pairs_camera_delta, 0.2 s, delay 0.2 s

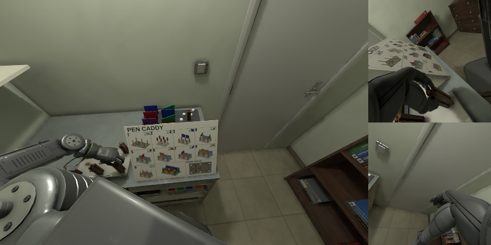R 429 -116 254, 0 66 75, 39 -69 61, 81, tips 13 -10 103, 18 89 104, 3 90 105, -11 90 102, -24 88 86. L -325 199 587, 1 66 75, -99 8 -6, 25, tips 12 -21 104, 20 -58 105, 5 -58 105, -9 -36 47, -18 -35 43. Base. Head 23 49. Camera 678, 0 -66 -75

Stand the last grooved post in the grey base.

R: position x=+0 y=+1 z=-1 rotation rx=+0.0 ry=-0.1 rz=+0.0 | L: position x=-16 y=-65 z=-10 rotation rx=+0.0 ry=-2.4 rz=-2.7 grip=+10 thumb thumb_x=+0 thumb_y=+5 thumb_z=+0 index index_x=+0 index_y=-5 index_z=+0 middle middle_x=+0 middle_y=-5 middle_z=+0 ring ring_x=+0 ring_y=+1 ring_z=+6 little little_x=+0 little_y=+1 little_z=+3 | base forward=+0 left=+0 turn_left=+0.0
